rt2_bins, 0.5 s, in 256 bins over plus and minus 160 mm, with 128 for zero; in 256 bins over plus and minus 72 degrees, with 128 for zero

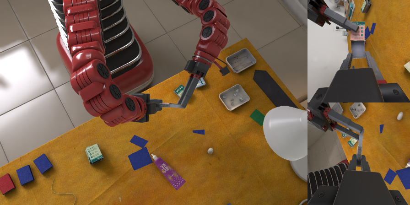R 678 -60 131, -10 60 -80, 75 -48 -46, 12. L 706 14 119, 50 -79 -36, -45 12 -88, 37. Camera 1007 -290 1114, -32 21 -92, 51 86 2

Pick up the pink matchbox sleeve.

0 128 128 128 128 128 128 227 125 123 132 136 123 127 143
